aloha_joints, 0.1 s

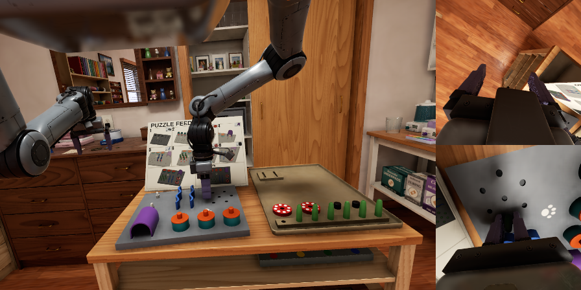R joints 63 23 -107 93 -63 -26 68, 365 -96 39, 0 0 -100, -100 2 0, 23. L joints 12 5 4 101 5 -97 8, 543 326 193, 28 8 -96, 30 -95 1, 94. Torso joints 638. Base. Camera -300 -103 361, 97 -6 -23, -8 -99 -8
[0.212, 0.089, 0.073, 1.763, 0.092, -1.687, 0.135, 1.00, 1.106, 0.408, -1.871, 1.628, -1.095, -0.450, 1.196, 0.25, 0.638, 0.000, 0.000, 0.000]

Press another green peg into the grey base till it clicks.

[0.212, 0.089, 0.073, 1.762, 0.092, -1.686, 0.135, 1.00, 1.123, 0.420, -1.857, 1.663, -1.125, -0.448, 1.221, 0.25, 0.638, 0.000, 0.000, 0.000]
